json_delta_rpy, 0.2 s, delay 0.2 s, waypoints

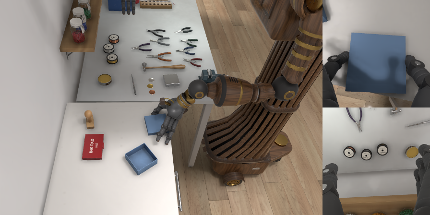R 700 -236 1113, 0 0 -100, 0 100 0, 126, tips 0 -75 145, 23 74 147, 0 74 147, -23 74 147. L 580 318 879, 63 10 -77, 15 -99 -1, 88, tips 0 56 145, 23 -92 138, 0 -50 146, -23 -95 135. Camera 668 1010 1782, -9 -65 -75, -100 6 7

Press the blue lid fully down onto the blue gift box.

{"right": {"position": {"x": -0.5, "y": 1.3, "z": 1.1}, "rotation": {"roll": 0.0, "pitch": -0.1, "yaw": 0.0}}, "left": {"position": {"x": 3.5, "y": 19.4, "z": 39.0}, "rotation": {"roll": -0.3, "pitch": 0.0, "yaw": 0.0}, "grip": 0.58, "thumb": {"thumb_x": 0.0, "thumb_y": -8.5, "thumb_z": 0.1}, "index": {"index_x": 0.0, "index_y": 8.9, "index_z": 5.0}, "middle": {"middle_x": 0.0, "middle_y": 15.6, "middle_z": -0.1}, "ring": {"ring_x": 0.0, "ring_y": 10.1, "ring_z": 6.4}}}
